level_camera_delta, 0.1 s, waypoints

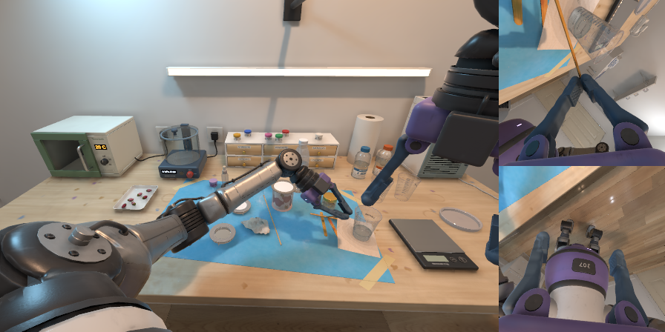R 195 166 184, 0 100 0, 69 0 -73, 100. L 263 406 466, 75 53 -41, 66 -50 56, 0. Camera 519, 0 48 88, 100 0 0

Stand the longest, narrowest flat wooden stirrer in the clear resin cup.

R500500500 L507469499492484496500
